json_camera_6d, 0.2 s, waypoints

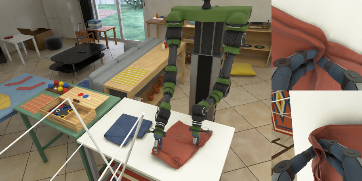R 131 381 1284, -10 99 10, 38 -6 92, 0, tips 0 -5 145, 12 10 148, -12 11 148. L 399 353 1374, 10 85 52, -38 52 -77, 0, tips 0 7 144, 12 -7 147, -12 -7 146. Base. Camera 1852, -9 -85 -52
{"right": {"position": [0.131, 0.381, 1.284], "rotation": [-0.918, -0.131, 0.375, 0.384, -0.057, 0.921], "gripper": 0.000, "thumb": [0.000, -0.005, 0.145], "index": [0.012, 0.010, 0.148], "middle": [-0.012, 0.011, 0.148]}, "left": {"position": [0.399, 0.353, 1.374], "rotation": [0.919, 0.126, -0.373, -0.382, 0.516, -0.767], "gripper": 0.000, "thumb": [0.000, 0.007, 0.144], "index": [0.012, -0.007, 0.147], "middle": [-0.012, -0.007, 0.146]}, "base": [0.000, 0.000, 0.000]}

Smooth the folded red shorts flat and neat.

{"right": {"position": [0.131, 0.381, 1.284], "rotation": [-0.918, -0.130, 0.375, 0.385, -0.057, 0.921], "gripper": 0.000, "thumb": [0.000, 0.026, 0.125], "index": [0.012, -0.017, 0.133], "middle": [-0.012, -0.015, 0.134]}, "left": {"position": [0.398, 0.345, 1.369], "rotation": [0.919, 0.126, -0.373, -0.382, 0.516, -0.767], "gripper": 0.000, "thumb": [0.000, -0.014, 0.132], "index": [0.012, 0.011, 0.137], "middle": [-0.012, 0.011, 0.137]}, "base": [0.000, 0.000, 0.000]}
